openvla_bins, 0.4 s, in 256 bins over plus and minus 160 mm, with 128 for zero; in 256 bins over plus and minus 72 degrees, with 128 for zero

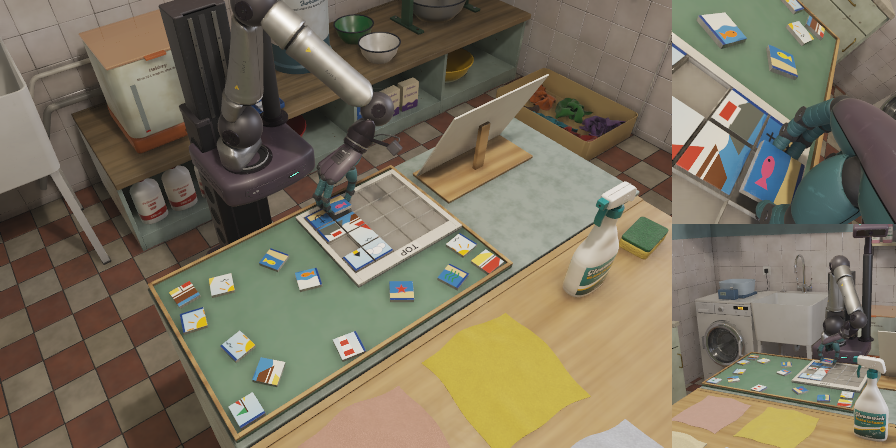R 3 -54 1326, -3 75 66, -81 37 -46, 45, tips 15 17 124, 24 77 126, 6 77 125, -10 42 57, -22 41 51. Base. Camera 950, -5 -71 -70

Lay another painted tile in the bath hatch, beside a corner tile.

128 128 129 128 128 128 80 128 128 128 128 128 128 128 128 128 128 128 128 128 128 128 128 128 128
